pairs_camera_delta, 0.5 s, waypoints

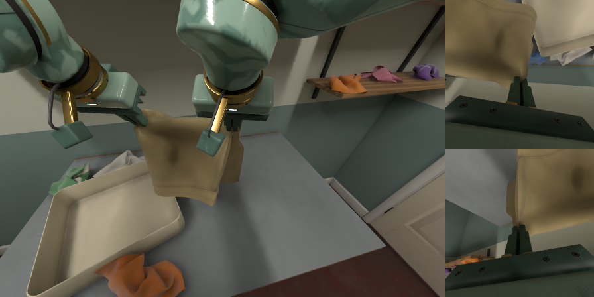R 21 -50 317, 6 26 96, -99 -7 8, 3. L -185 -62 329, 7 26 96, -99 -6 9, 4. Base. Head 0 40. Camera 555, 0 -77 -64

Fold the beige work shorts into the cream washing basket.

R: position x=+0 y=+0 z=-1 rotation rx=+0.1 ry=+0.0 rz=+0.0 grip=-2 | L: position x=+0 y=+0 z=-1 rotation rx=+0.0 ry=-0.2 rz=+0.0 grip=-3 | base forward=-9 left=-4 turn_left=+17.6
